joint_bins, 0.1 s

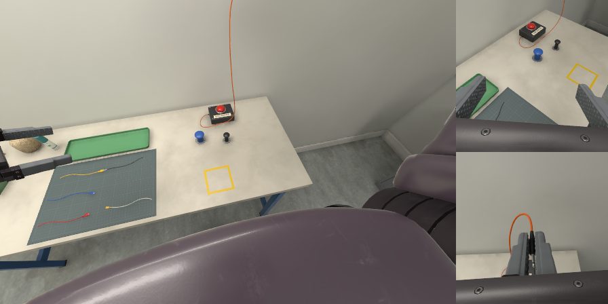R joints 128 48 -84 95 -84 -12 -44, 614 -232 557, 82 -1 -57, -1 -100 0, 7. L joints 19 126 -43 121 10 44 -92, 443 308 321, 46 -74 -50, -85 -53 0, 110. Torso joints 740. Camera 121 -17 638, 51 -15 -84, -27 -96 0

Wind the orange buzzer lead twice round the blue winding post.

128 128 128 128 128 128 128 1 128 128 128 128 128 128 128 255 128
